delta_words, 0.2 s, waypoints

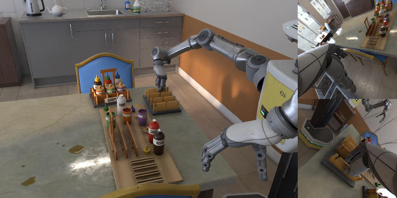R 77 706 1465, -19 97 -15, 30 -9 -95, 4, tips 17 40 134, 25 60 135, 8 60 136, -11 47 60. L 205 412 448, 0 100 0, 94 0 -34, 104, tips 9 10 133, 25 -112 135, 7 -113 135, -11 -113 131. Base. Camera 763, 1 47 88, 100 -1 0

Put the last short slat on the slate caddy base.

R right 0 open 3t500498500i500502500m499502500r500500500 L right 0 B500500500
